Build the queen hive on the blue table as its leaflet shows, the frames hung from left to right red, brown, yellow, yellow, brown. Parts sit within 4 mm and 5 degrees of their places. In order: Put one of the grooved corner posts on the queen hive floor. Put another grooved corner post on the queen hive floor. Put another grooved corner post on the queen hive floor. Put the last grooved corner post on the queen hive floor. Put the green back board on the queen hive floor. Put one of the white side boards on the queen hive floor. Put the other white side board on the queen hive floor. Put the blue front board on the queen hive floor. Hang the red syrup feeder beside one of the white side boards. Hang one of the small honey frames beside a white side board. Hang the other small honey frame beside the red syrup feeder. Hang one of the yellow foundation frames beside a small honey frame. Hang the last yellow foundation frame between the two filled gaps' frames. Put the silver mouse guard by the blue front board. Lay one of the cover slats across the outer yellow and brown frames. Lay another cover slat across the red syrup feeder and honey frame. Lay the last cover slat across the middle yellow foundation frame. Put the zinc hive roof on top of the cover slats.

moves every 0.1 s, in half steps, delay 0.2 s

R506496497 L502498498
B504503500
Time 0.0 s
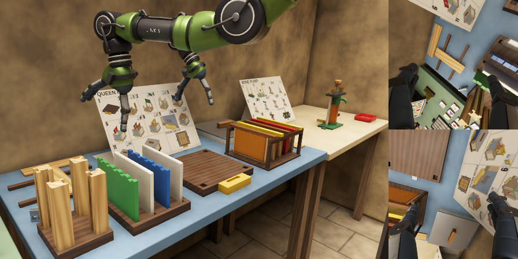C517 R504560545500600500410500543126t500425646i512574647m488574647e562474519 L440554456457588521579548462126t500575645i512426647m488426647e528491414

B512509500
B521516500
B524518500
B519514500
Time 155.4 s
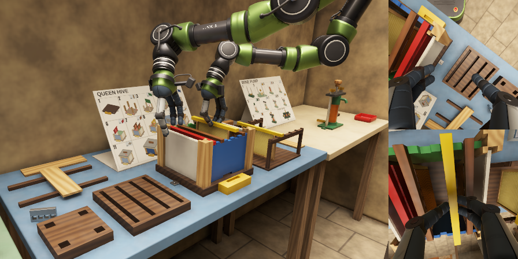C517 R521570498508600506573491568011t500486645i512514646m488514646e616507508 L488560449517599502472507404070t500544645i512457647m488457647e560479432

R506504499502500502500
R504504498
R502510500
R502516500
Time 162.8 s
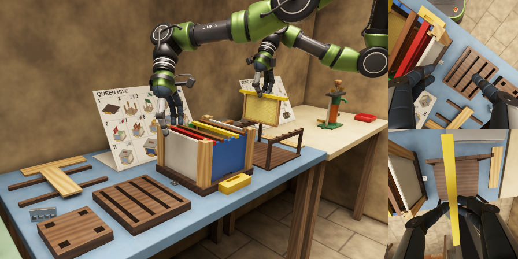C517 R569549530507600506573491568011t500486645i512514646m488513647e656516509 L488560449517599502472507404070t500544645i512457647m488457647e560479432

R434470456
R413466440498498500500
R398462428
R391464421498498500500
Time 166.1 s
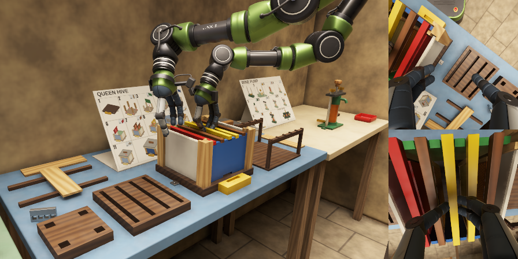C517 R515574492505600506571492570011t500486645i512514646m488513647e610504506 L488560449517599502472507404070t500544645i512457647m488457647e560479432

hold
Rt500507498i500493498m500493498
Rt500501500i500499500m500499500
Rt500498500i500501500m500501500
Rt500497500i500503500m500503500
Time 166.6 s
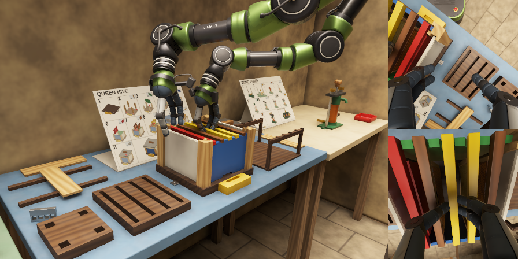C517 R515575492505600506571493570012t500486645i512514647m488514647e610504506 L488560449517599502472507404070t500544645i512457647m488457647e560479432

hold
hold
Rt500497500
Rt500496500i500503500m500503500
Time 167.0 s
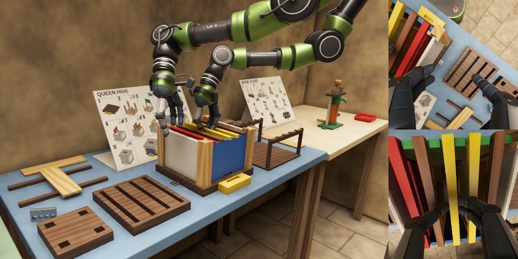C517 R515574492505600506571492570013t500485645i512516646m488515647e610504506 L488560449517599502472507404070t500544645i512457647m488457647e560479432

R502492500
R502476500t500495501
R502456500i500503500m500503500
R502440502500500498500t500498501i500501500m500502500
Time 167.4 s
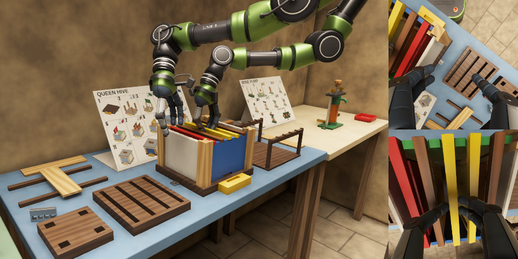C517 R515573492505600506571492570018t500483644i512517646m488517646e610504506 L488560449517599502472507404070t500544645i512457647m488457647e560479432

R503438514500500496500t500500501i500499500m500501500
R501446536501498494500m500499500
R501460550501498492500t500501500m500499500
R499472552501498492500
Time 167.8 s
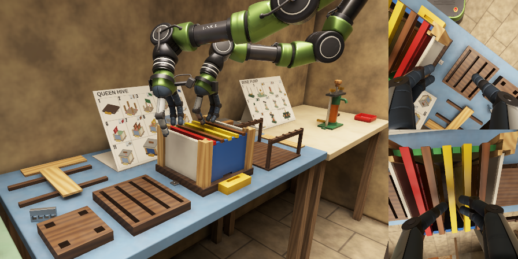C517 R515564494507600506571491570020t500481646i512518646m488518646e610504507 L488560449517599502472507404070t500544645i512457647m488457647e560479432

R502482538
R502490522
hold
hold
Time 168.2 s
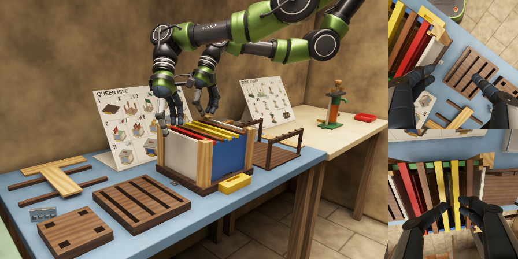C517 R514561501510599506570489570019t500481645i512517646m488518646e608503509 L487560450517599502472507404070t500544645i512457647m488457647e560479432

hold
hold
hold
B502502499
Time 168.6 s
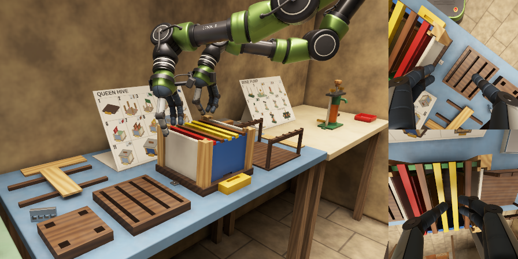C517 R515560501510599506570488570019t500481645i512517646m488518646e608503509 L488560449517599502472507404070t500544645i512457647m488457647e560479432

B506507496
B511514493
B516520489
B522526486
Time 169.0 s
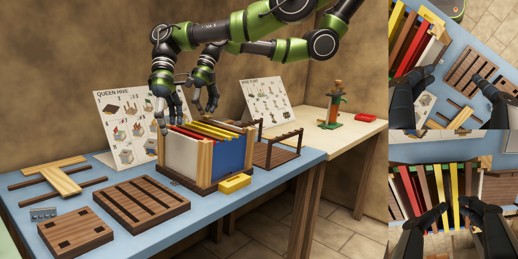C517 R512560501510599506571489569019t500481645i512517646m488518646e606503508 L484560450517599502470507405070t500544645i512457647m488457647e557479431

B527532483
B532538480
B535542477
B539545475
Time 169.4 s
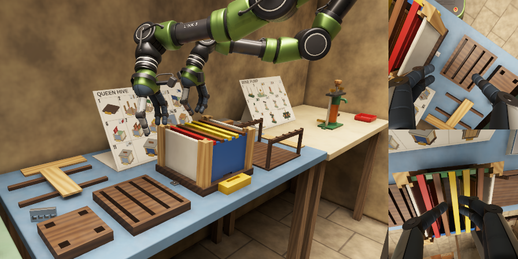C517 R501560498510599506574489566019t500481645i512517646m488518646e595503500 L471560448517599501466507406070t500544645i512457647m488457647e542478426

B541548473
B544551472
B545553471
B547555470
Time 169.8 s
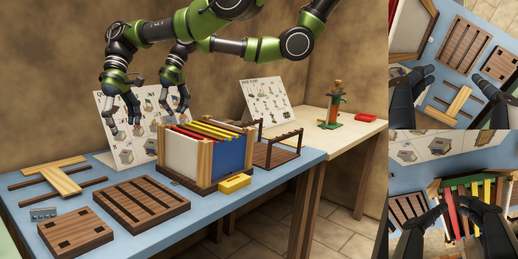C517 R483560495511599505579489560019t500481645i512517646m488518646e577503490 L449560448517599500459507409070t500544645i512457647m488457647e518479420

B547555469
B547554470
B545553471
R504498500498500500500 B544551472
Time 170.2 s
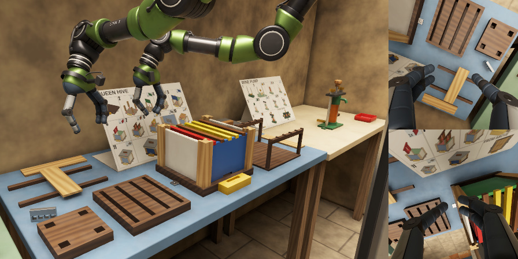C517 R462560493511599504584488553019t500481645i512517646m488518646e555503480 L424560449517599499451507413070t500544645i512457647m488457647e491479416

B541549473
B539545475
B535541477
B531536480
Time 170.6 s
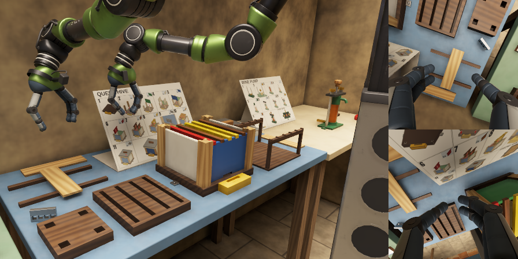C517 R443561493512599502588488546019t500481645i512517646m488518646e535503473 L402560452517599497444507418070t500544645i512457647m488457647e466479414

B526531483
B521526486
B516520489
B511514493
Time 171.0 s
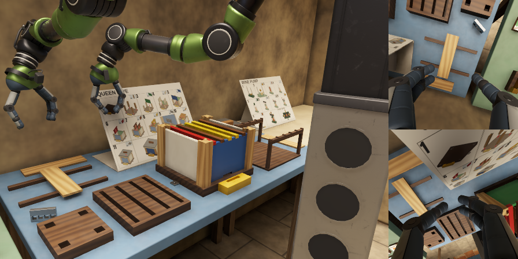C517 R431561494512599501590488541019t500481645i512517646m488518646e522503469 L388561456517599496440507421070t500544645i512457647m488457647e450479414

B506507497
hold
hold
hold
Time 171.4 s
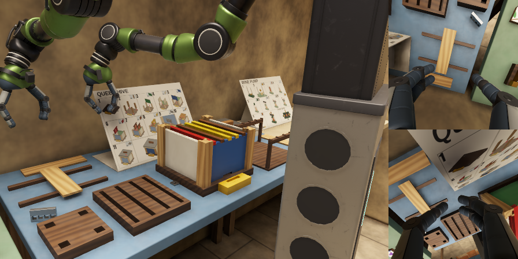C517 R428561495512599501591488540019t500481645i512517646m488518646e519503468 L384560456517599496439507421070t500544645i512457647m488457647e445479414

R502498500
hold
hold
hold
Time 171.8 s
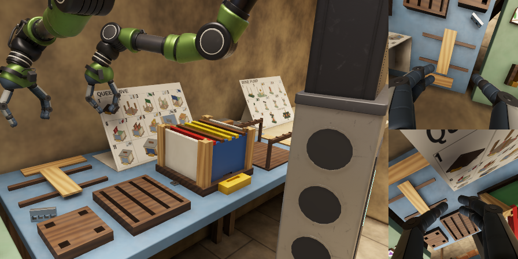C517 R429560495512599501591489540019t500481645i512517646m488518646e518503469 L385560457516599496438507421070t500544645i512457647m488457647e445479414

hold
hold
R506498503t500499500i500502500m500501500
R517498514498496502500t500490500i500510500m500510500 L507502493500492500500
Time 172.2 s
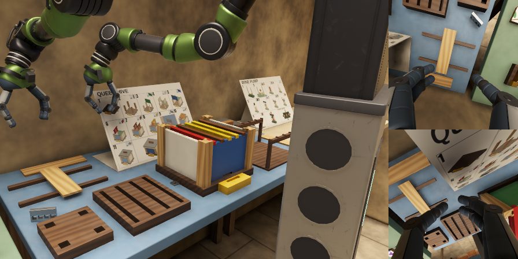C517 R428560495512599501591489540019t500481645i512517646m488518646e518503468 L384560457517599496439507421070t500544645i512457647m488457647e445479414

R533500531495490506500t500482500i500518500m500518500 L509508487500484502500
R559502556493482507500t500482500i500518500m500518500 L512516481500472504500
R581502576491474511500i500512500 L516520475498464504500
R596502589489470513500t500495500 L519524472497458506500
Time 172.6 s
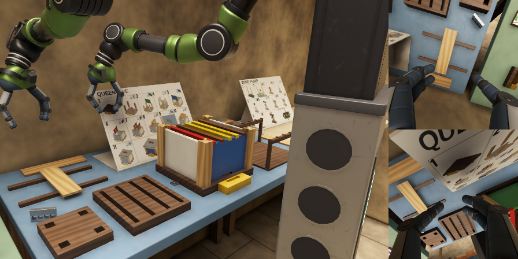C517 R432561499510600500589491544047t500467646i512531647m488531647e522504470 L385562455516599497445507417070t500544645i512457647m488457647e445480413

R602502594487468515500 L521526470497454506500
R604502594487468515500 L523528468497454506500
R606502592487468515500 L521528468497452506500
R606500592487470515500 L521528466497452506500
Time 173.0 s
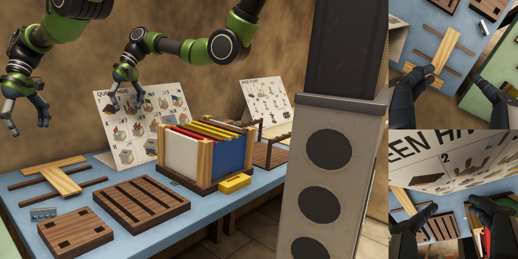C517 R448561515502600494580502560057t500462645i512536646m488537646e530507475 L388566451513599500467504406070t500544645i512457647m488457647e446482411

R606500590487470515500 L519528466497452506500
R604498588489470515500 L521528466498454504500
R601500580489472513500 L521528468498454504500
R582498566491476511500 L521528468498454504500
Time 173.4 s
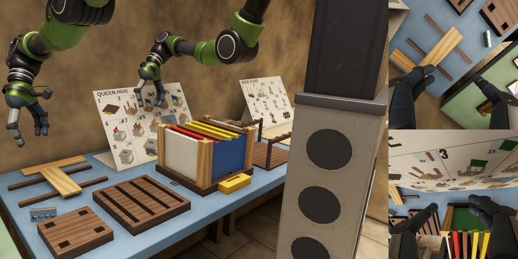C517 R466561530494599486568514572058t500462646i512536646m488537646e536506483 L390572446510600501494502400070t500544645i512457647m488457647e446485408

R562498548493482509500 L521528466495452506500
R538498526 L519528466495452506500
L519528466495452506500
L519528466498454504500
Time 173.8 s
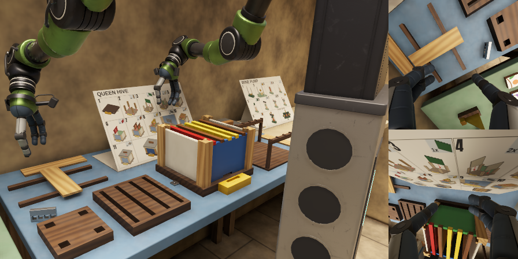C517 R477561539490598480558522579058t500462646i512536646m488537646e538504490 L394577441506600501522500402070t500544645i512457647m488457647e447487405

L521528466498454504500
L521526468496454504500
R500498498 L521528468496452504500
L521526468495452506500
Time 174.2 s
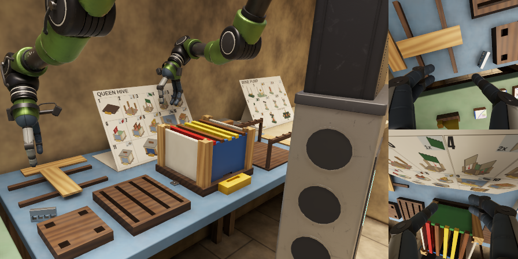C517 R478561540490598480557522579058t500462646i512536646m488537646e538504490 L396582436503600501547499412070t500544645i512457647m488457647e448490401

L521526468495452506500
L521524466496454504500
L519524468496454504500
L521524466496454504500
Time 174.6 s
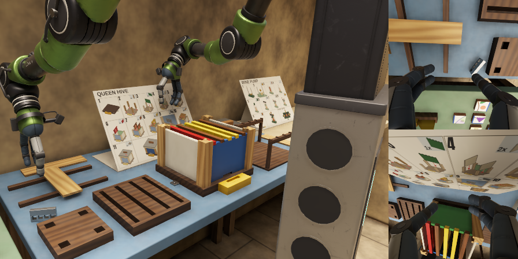C517 R478561540490598480558522579058t500462646i512536646m488537646e538504490 L399586431500600498569498428070t500544645i512457647m488457647e450494397

L521524468496452504500
L523522468496452504500
L523520468496452504500
L523520468496454504500
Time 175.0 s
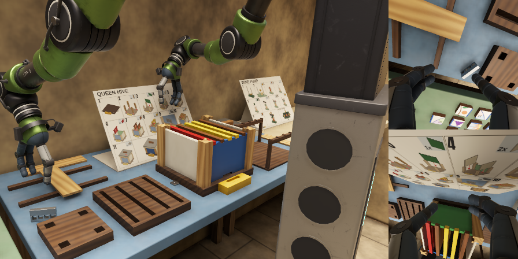C517 R478561540490598480558522579058t500462646i512536646m488537646e538504490 L403591426499600495586498450070t500544645i512457647m488457647e452497393

L521520468496454504500
L521520468494454503500
L521520470494452503500
L519520472496454504500
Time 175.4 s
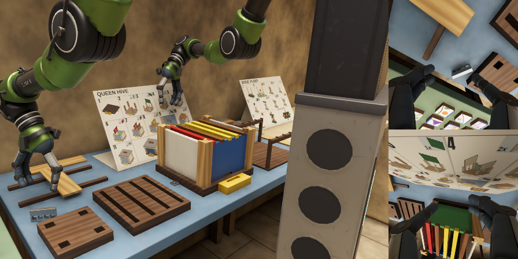C517 R478561540490598480558522579058t500462646i512536646m488537646e538504490 L406594421499600492597499475070t500544645i512457647m488457647e456501388

L518520476496456504500
L514516479498466502500
L511512485498474502500
L507504491
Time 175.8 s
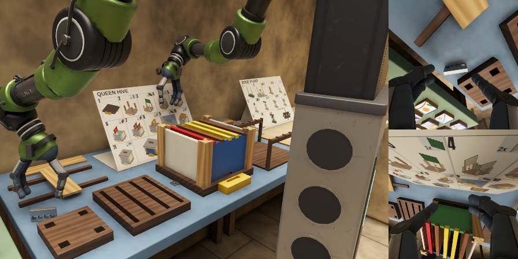C517 R478561540490598480558522579058t500462646i512536646m488537646e538504490 L409598417500599489600500500070t500544645i512457647m488457647e459504384

L505502494498492500500
hold
hold
hold
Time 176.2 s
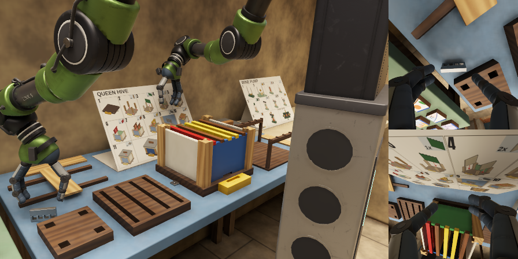C517 R478561540490598480558522579058t500462646i512536646m488537646e538504490 L410599416500599488600501507070t500544645i512457647m488457647e460505383

hold
hold
hold
L500498500
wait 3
L502516498
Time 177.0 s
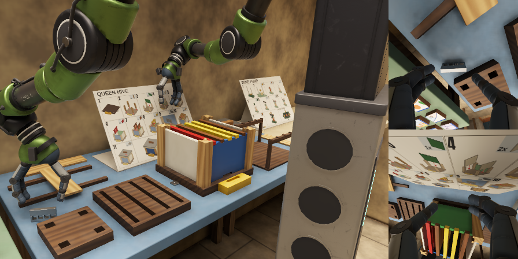C517 R478561540490598480558522579058t500462646i512536646m488537646e538504490 L410599416500599488600500507070t500544645i512457647m488457647e459504383

L502536498502500500500
L502548498
L502548498
L500532498
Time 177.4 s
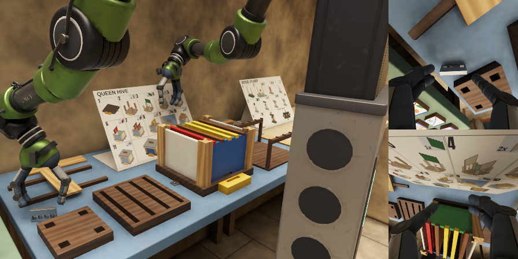C517 R478561540490598480558522579058t500462646i512536646m488537646e538504490 L410604416500599488600500507070t500544645i512457647m488457647e456502385

hold
L502502498
Lt500496500i500504500m500504500
Lt500495500i500510500m500510500
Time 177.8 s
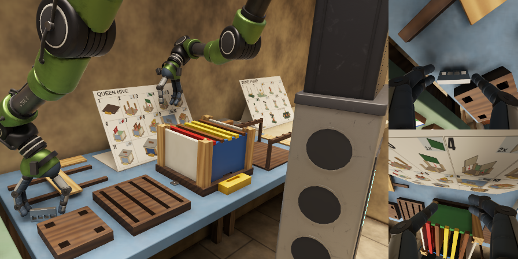C517 R478561540490598480558522579058t500462646i512536646m488537646e538504490 L409608416500599488600500507070t500544645i512457647m488457647e451499388

Lt500495500i500505500m500505500
Lt500495500i500505500m500505500
Lt500495500i500504500m500504500
Lt500499500i500501500m500501500
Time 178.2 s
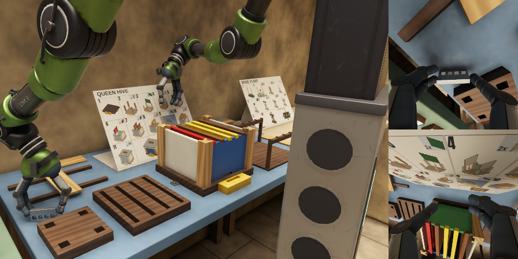C517 R478561540490598480558522579058t500462646i512536646m488537646e538504490 L410608416500599488600500507058t500538645i512464647m488464647e451499387

Lt500496499i500503499m500504499
Lt500491498i500506498m500508498
L502494498t500487498i500509498m500511498
L502480498
L502462498t500488498i500507499m500515498
L504450496t500490499i500504500m500514498
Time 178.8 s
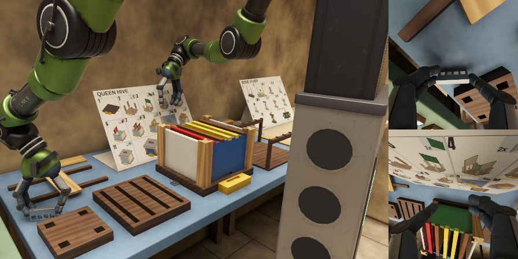C517 R478561540490598480558522579058t500462646i512536646m488537646e538504490 L409608416500599488600500507050t500535645i512472645m488463647e452500387

L504450496t500493499i500501500m500512498
L502464496t500496500i500497501m500510499
Lt500497500i500495501m500509499
Lt500498500i500495501m500508499
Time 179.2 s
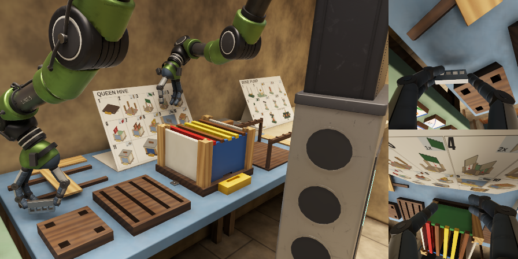C517 R478561540490598480558522579058t500462646i512536646m488537646e538504490 L410600416500599489600501507048t500534645i512476645m488463647e459504383

Lt500498500i500496501
Lm500507499
Lt500496499i500499500m500509499
L508496503502504502500t500494499i500502500m500510499
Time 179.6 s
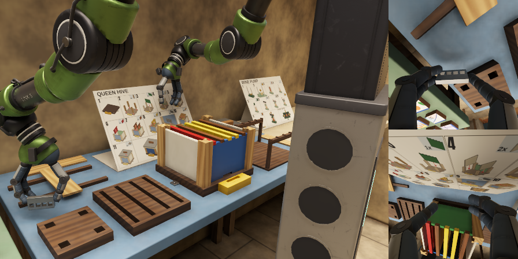C517 R478561540490598480558522579058t500462646i512536646m488537646e538504490 L410599416500599488600500507052t500536646i512471646m488463647e459505383

L515494507504512504500
L531488517505520509500t500493499
L546482522509530513500t500494499m500509499
L562474526511538515500t500495499m500508499
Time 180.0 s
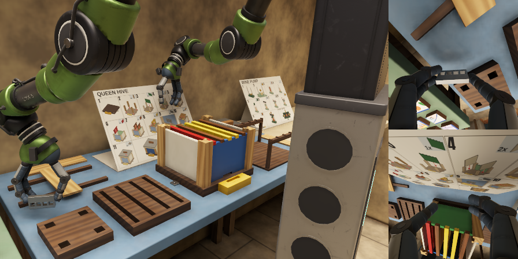C517 R478561540490598480558522579058t500462646i512536646m488537646e538504490 L411599417499599490600502503051t500536645i512472646m488464647e463506382

L572470529513542515500t500496500i500499500
L577468533513544515500t500497500i500498500m500507499
L579470536513546515500
L581472538513546513500
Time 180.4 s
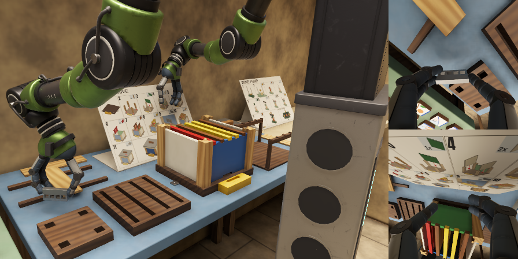C517 R478561540490598480558522579058t500462646i512536646m488537646e538504490 L420595422489599497598511483051t500536645i512472646m488464647e478512376

R500498498 L583472540513546513500t500495499i500501500m500508499
L583470540513546513500t500493499m500509499
L585468540511546513500
L584468542511546511500
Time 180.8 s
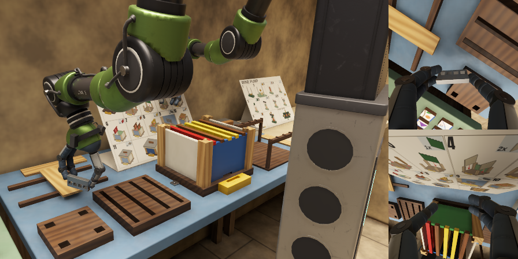C517 R478561540490598480558522579058t500462646i512536646m488537646e538503491 L434590429481598508589521459052t500536646i512471646m488464647e489515370

L584466542511546509500t500495499m500508499
L582466544511546509500
L582464542511548509500t500496499i500499500m500507499
L582464542509548509500
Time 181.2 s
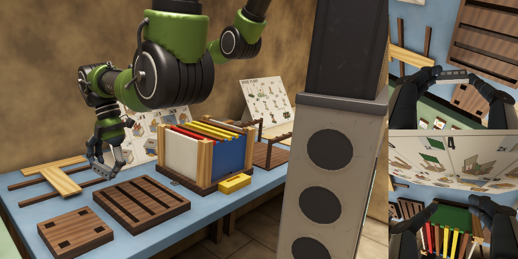C517 R478561540490598480558522579058t500462646i512536646m488537646e538503491 L447584436478596520573529438051t500535645i512472646m488464647e496516364

L582462542509548509500
L580462542511548509500t500495500m500509499
L580462542511546509500t500494500i500501500m500510499
L580460542511546509500t500493499
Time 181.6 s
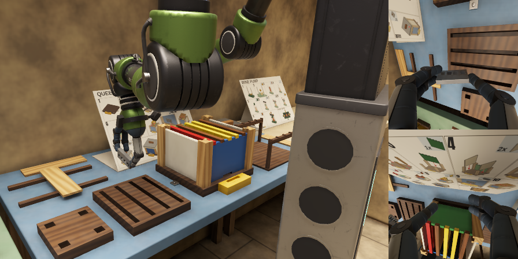C517 R478561540490598480558522579058t500462646i512536646m488537646e538503491 L463578445480593532549538421052t500536645i512471646m488464647e498516361

L583460540511546509500
L583458538511548509500t500494499m500508499
L583458536511548509500t500496500m500508499
L583458534511548509500i500499500m500507499
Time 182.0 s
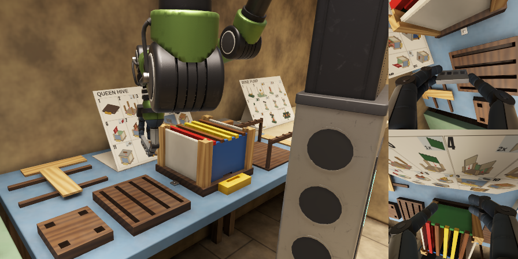C517 R478561540490598480558522579058t500462646i512536646m488537646e538503491 L475572451484590541527544414051t500535645i512472646m488464647e498516359

L586458530511548507500t500497500i500498500
L586458528511548507500
L590460523509548507500
L593464519509548509500t500495499i500501500m500508499
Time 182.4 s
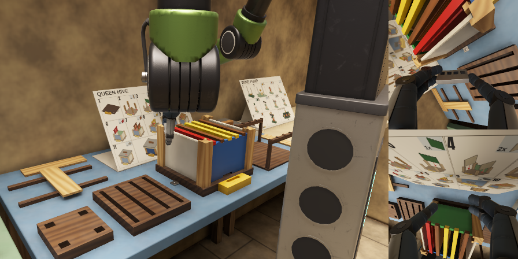C517 R478561540490598480558522579058t500462646i512536646m488537646e538503491 L489565458492586550500550413052t500536646i512471646m488464647e498516359

L597468513507548509500t500494499m500509499
L600474507507548509500t500493499
L604484500503548510500t500494499
L605500494499546510500t500495499m500508499
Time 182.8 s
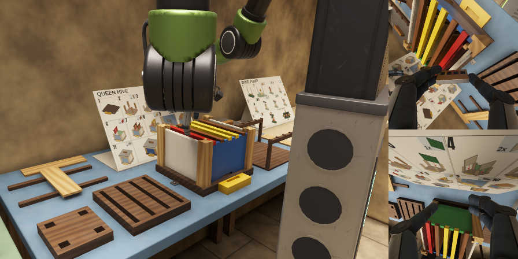C517 R478561540490598480558522579058t500462646i512536646m488537646e538503491 L505559461503584555474553419051t500536646i512471646m488464647e498516360

L606516488495546512500
L600536487489544513500t500496500m500507499
L591556489484542517500i500499500
L579572493478538518500
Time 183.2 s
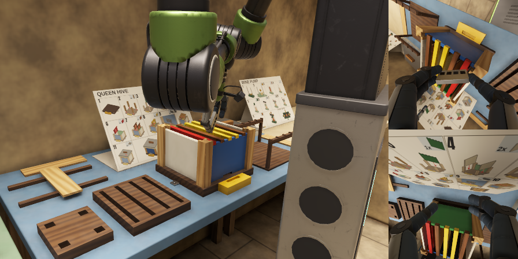C517 R478561540490598480558522579058t500462646i512536646m488537646e538503491 L523560460512585552450550429051t500536645i512471646m488464647e499516363

L564582498474536522500m500508499
L550588505470530523500
L539592514467526525500
L530588519466522525500
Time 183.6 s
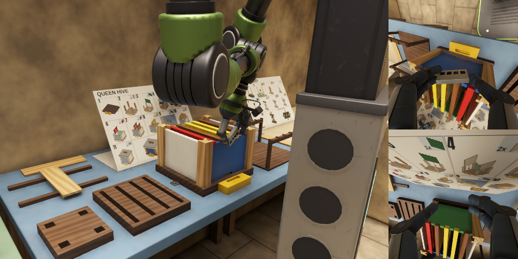C517 R478561540490598480558522579058t500462646i512536646m488537646e538503491 L535572460512592538431535437052t500536646i512471646m488464647e504515374

L522578520466520525500
L510568517470516521500
L499562514478512518500
L491558513487508511500
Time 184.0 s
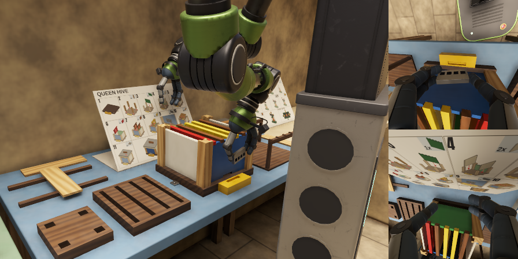C517 R478561540490598480558522579058t500462646i512536646m488537646e538503491 L540587463501598518419512442052t500536646i512470646m488464647e514509391

L485554511493504505500
L487540509
L491522505
hold
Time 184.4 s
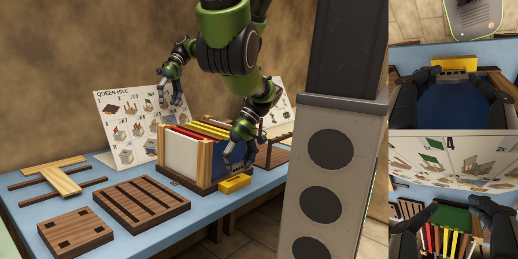C517 R478561540490598480558522579058t500462646i512536646m488537646e538503491 L539597465496599510416502446052t500536646i512470646m488464647e519504400

hold
L500500496
hold
hold
hold
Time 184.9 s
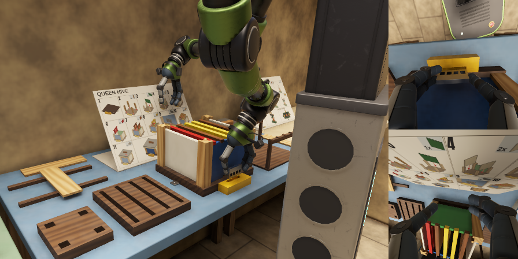C517 R478561540490598480558522579058t500462646i512536646m488537646e538503491 L538599466496599510416502446052t500536646i512470646m488464647e519504401

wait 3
L500502498500500504500
L500506498499500506500
L500512498
L500518498
L500520498
